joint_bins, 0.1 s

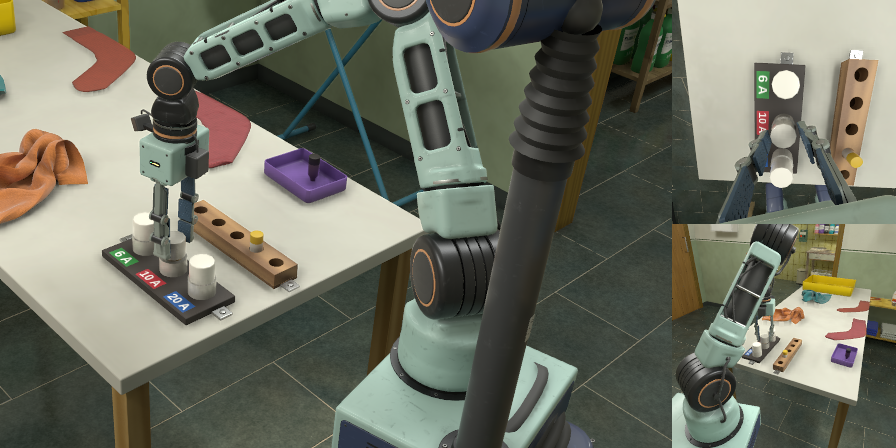R joints 40 34 52 104 -31 57 -161, 511 -4 77, 2 0 -100, 9 -100 0, 48. Torso joints 275. Base. Camera -319 921 897, 43 -73 -53, -83 -55 8

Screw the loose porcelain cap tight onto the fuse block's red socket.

128 128 128 128 128 128 127 89 128 128 128 128
